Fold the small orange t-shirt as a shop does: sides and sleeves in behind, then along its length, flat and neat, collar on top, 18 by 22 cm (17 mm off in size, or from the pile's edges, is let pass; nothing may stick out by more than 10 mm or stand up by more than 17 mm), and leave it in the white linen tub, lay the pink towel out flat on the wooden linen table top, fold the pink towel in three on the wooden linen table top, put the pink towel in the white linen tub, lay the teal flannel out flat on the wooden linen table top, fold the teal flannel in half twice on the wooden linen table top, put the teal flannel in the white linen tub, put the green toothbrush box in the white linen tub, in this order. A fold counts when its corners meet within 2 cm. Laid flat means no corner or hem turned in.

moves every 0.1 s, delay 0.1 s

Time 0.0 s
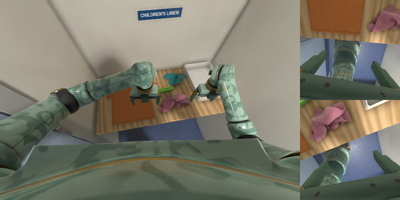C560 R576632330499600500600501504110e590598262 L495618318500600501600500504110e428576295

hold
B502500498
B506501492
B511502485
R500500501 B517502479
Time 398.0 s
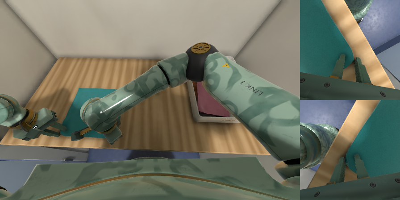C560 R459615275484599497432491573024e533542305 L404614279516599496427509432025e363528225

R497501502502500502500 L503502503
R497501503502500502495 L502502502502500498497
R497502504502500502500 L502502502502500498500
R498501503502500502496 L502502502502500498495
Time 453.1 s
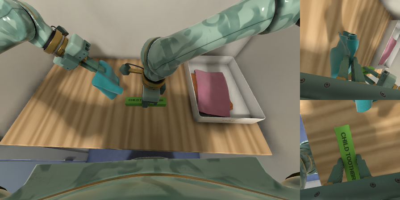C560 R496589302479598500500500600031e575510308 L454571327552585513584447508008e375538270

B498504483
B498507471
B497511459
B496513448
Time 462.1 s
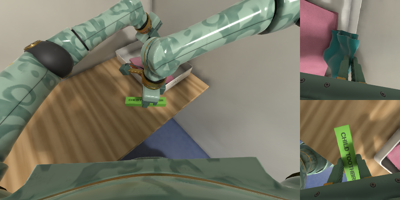C560 R496589302479598500500500600031e575510308 L513576384551575543563434541008e437542306

L500506500501499499500
L495507496
L491507493
L487507491
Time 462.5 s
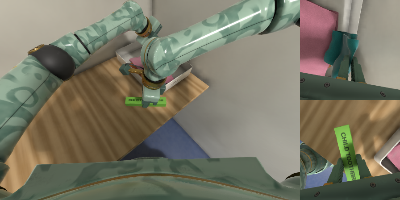C560 R496589302479598500500500600031e575510308 L513579384551574544563433540008e437544306

L485507489
L485508490499500500500
L487509491498501502500
L489509492498500503500
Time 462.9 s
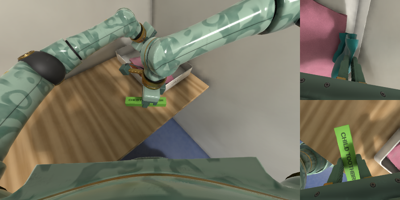C560 R496589302479598500500500600031e575510308 L507582380551574544562433540008e428547304

L490509493498500503500
L491509493498500503500
L492508494498500503500
L492507495498500502500
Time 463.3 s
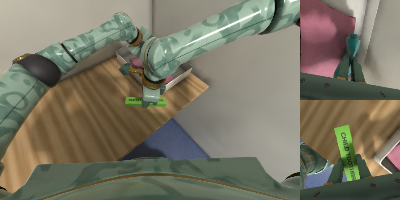C560 R496589302479598500500500600031e575510308 L502586377548577541566437542008e425548303

L493506495498500502500
L494505496498500502500
L496504497498500502500
L497503498
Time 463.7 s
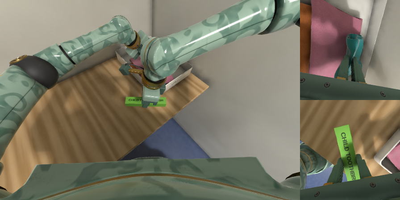C560 R496589302479598500500500600031e575510308 L499589375546580539567440543008e423549302

hold
hold
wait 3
L499501498500499501500
L497503496499499502500
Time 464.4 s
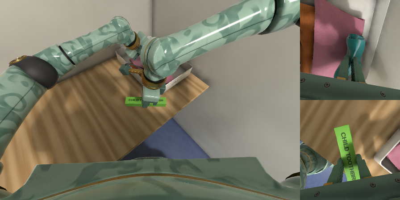C560 R496589302479598500500500600031e575510308 L498590375545580539568441544008e423549302

L495504496498499503500
L494505496498500504500
L493506495497500504500
L492507494496499505500
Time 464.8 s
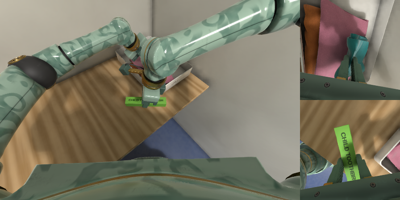C560 R496589302479598500500500600031e575510308 L497592373542583538570444545008e422549302

L492508494496499506500
L493509495496499506500
L494509495496499506500
L494508496496500507500
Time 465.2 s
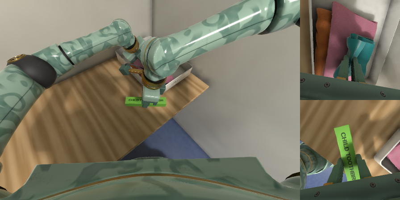C560 R496589302479598500500500600031e575510308 L493596371535588533573452549008e422548302

L494506496496500507500
L495505497496500507500
L497504497496500506500
L497504498497500505500
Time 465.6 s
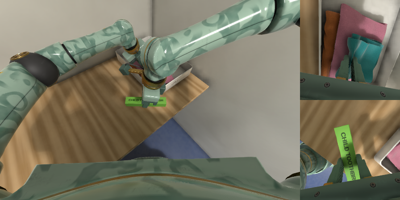C560 R496589302479598500500500600031e575510308 L491599370527592528577462551008e425547303

L498503498497500504500
L498502498498500503500
L499501499499500502500
hold
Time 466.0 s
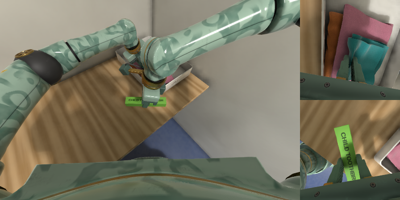C560 R496589302479598500500500600031e575510308 L490600369521594525579468553008e428546304

hold
hold
L501499500500500499500e498497500
L502498500501500498500
L502498501503500497500
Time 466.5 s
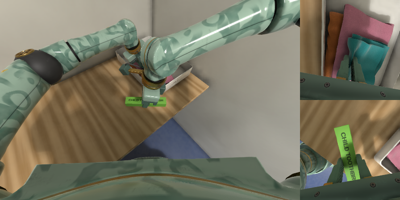C560 R496589302479598500500500600031e575510308 L490600369522594525579468553008e428546304

L502498501503500495500
L503497502504500494500
L504497502504500494500
L504497502504500494500
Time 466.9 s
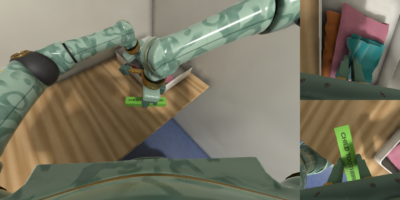C560 R496589302479598500500500600031e575510308 L491599370528592529577461551008e425547303

L504497501504500494500
L503497501503500495500
L502498501502500496500
L501499501502500497500
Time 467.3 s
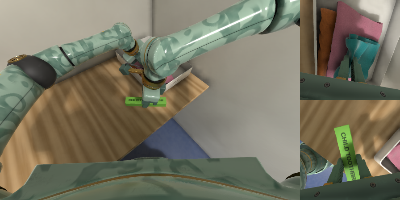C560 R496589302479598500500500600031e575510308 L493598371535588534573452549008e422549302

hold
hold
hold
L499501499499500502500
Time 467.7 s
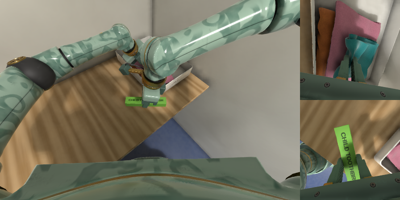C560 R496589302479598500500500600031e575510308 L493598371537586535572450548008e421550302

L498502498497500505500
L498502498496500507500
L498502498496500507500
L497502498496500507500
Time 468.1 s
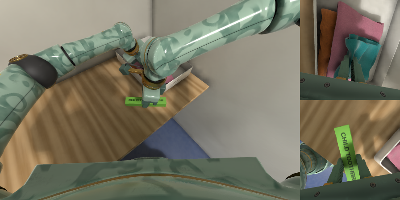C560 R496589302479598500500500600031e575510308 L492599371532589532575456550008e423548303

L497502497495500507510
L496501497495500507508
L497500497495500507506
L496500497496500507500
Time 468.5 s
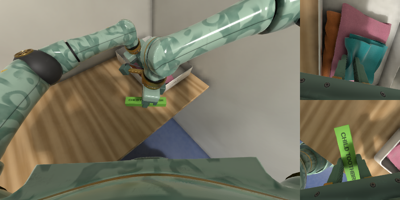C560 R496589302479598500500500600031e575510308 L491600370523594525579467552016e428546304

L496499497496500507508
L496499497496500507500
L497498497496500506500
L497496498
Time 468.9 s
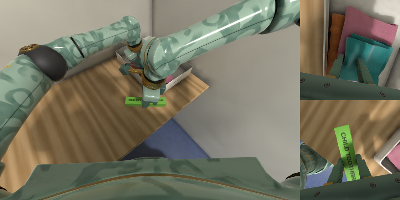C560 R496589302479598500500500600031e575510308 L489600369513597519581478554032e433543305

L499494499499500501500
L499492499
L500491499
L499489499
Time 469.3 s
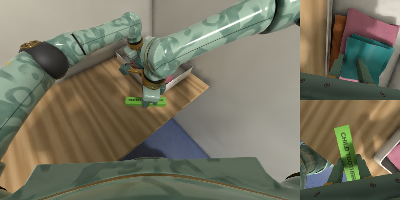C560 R496589302479598500500500600031e575510308 L489598368510598517582482555032e434542306

L499488498
L498487498
L497486498
L496484496500501500500
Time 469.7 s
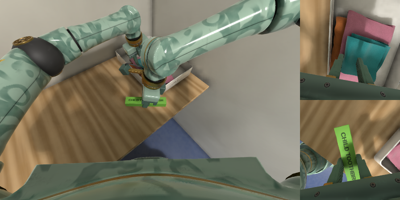C560 R496589302479598500500500600031e575510308 L488593368510598517582482555032e433539306

L494484494501502499500
L490484490501502498500
L486485487501502498500
L482486484500503498500
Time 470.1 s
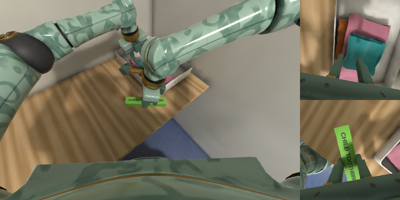C560 R496589302479598500500500600031e575510308 L485587365512598518583480552032e426536305

L480487482500503499500
L479488481500502499500
L480490481500502499500
L482492483500502499500
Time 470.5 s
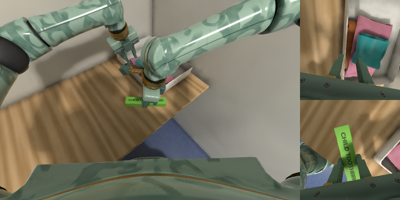C560 R496589302479598500500500600031e575510308 L477581358515597519584478549032e414534302

L484493485500501499500
L485494487500501499500
L488495489500501499500
L493497493
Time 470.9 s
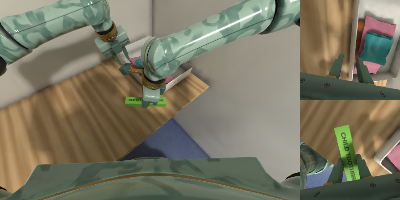C560 R496589302479598500500500600031e575510308 L470578352517597520585476547032e404533297

hold
hold
hold
B500500499
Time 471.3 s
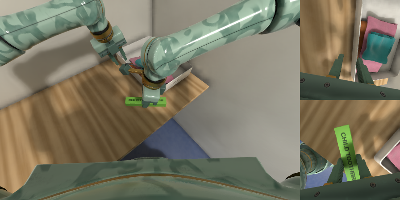C560 R496589302479598500500500600031e575510308 L468577350517597519585476547032e401533296

B503497489
B507493472
B510490458
B511489453
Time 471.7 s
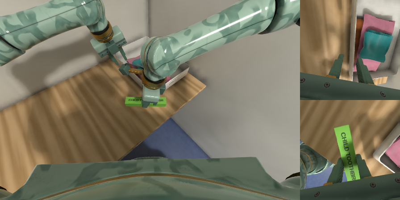C560 R496589302480598500500500600031e576510309 L468577350517597520585475547032e402533297

B510491459
B506495474
hold
hold
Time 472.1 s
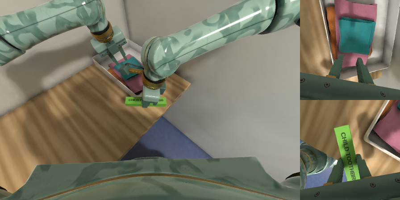C560 R496589302479598500500500600031e575510308 L468578350517597519585476547032e401533296

hold
hold
hold
hold
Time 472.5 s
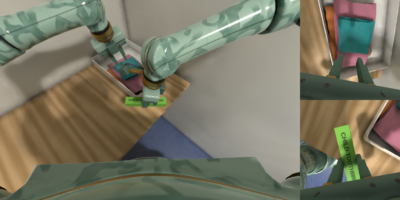C560 R496589302479598500500500600031e575510308 L468578350517597519585476547032e401533296

hold
L500501503500499501500
L501504508500499503500
L501505512501498504500
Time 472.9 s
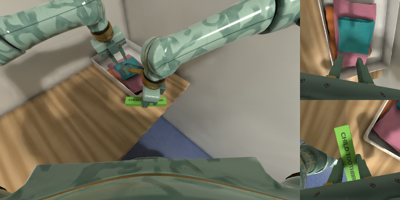C560 R496589302479598500500500600031e575510308 L468578351516597519585476547032e402533296

L502506513501498504500
L501508516501497505500
L501509519501497506504
L502510522502496507500
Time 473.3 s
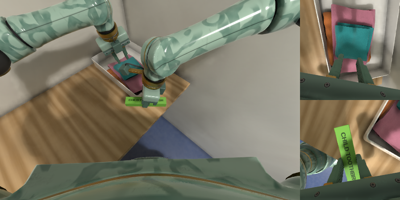C560 R496589302479598500500500600031e575510308 L469581357510597520585481550032e408533300

L503511524502496508500
L503512525502496508500
L502511525502496508500
L501510523502496507500
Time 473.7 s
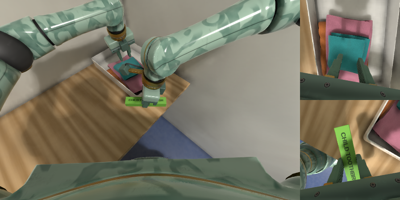C560 R496589302480598500500500600031e575510308 L470586367498598522583490555036e420534304

L502509521502496506500
L502507518502497506500
L501506515501498505504
L501505512501498504500
